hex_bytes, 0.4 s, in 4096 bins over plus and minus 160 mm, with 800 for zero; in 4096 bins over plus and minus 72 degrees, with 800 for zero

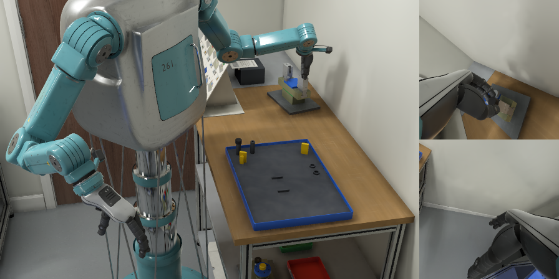R -195 795 892, 0 100 0, 86 0 -51, 96, tips 15 -12 123, 21 106 124, 4 106 125. L 362 881 1932, 0 100 0, -12 0 -99, 18, tips 16 -30 124, 24 -62 125, 7 -63 126. Base. Camera 1888, 0 52 85, 100 1 0

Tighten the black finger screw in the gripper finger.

8008008008008008000008008008008008008008008008007E67FE8077FF7F9D5CFFF8306477317DA8CD7B17F38F2794800800800
